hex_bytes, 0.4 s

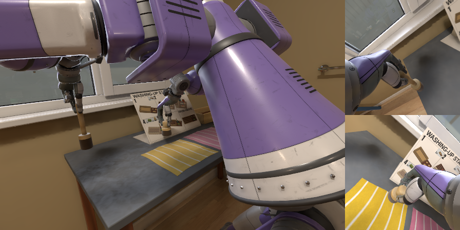R -51 207 790, 0 100 0, -68 0 74, 25, tips 15 25 125, 23 65 125, 6 65 126, -10 42 56. L -342 77 587, 0 100 0, 64 0 -76, 11, tips 15 -31 124, 23 -57 125, 6 -56 125, -10 -43 56. Base. Camera 329, -2 21 98, 100 8 0

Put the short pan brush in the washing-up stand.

6C28057FF7FF7F5872E38800800800800800800800800800800800800864811801800800800FFF800800800800800800800800800800800800800800800
